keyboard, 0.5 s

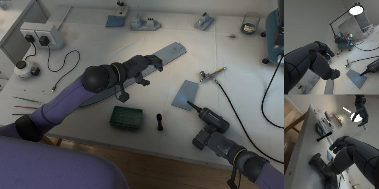R 149 802 314, -10 86 50, -73 -40 56, 53, tips 17 6 106, 26 75 107, 7 75 107. L -31 598 474, 43 87 23, -64 48 -61, 44, tips 16 -10 105, 26 -70 106, 7 -70 106. Camera 896, -9 83 55, 99 11 0

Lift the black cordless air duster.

R> d5 f25 w23 q1 x1 L> d2 f30 w11
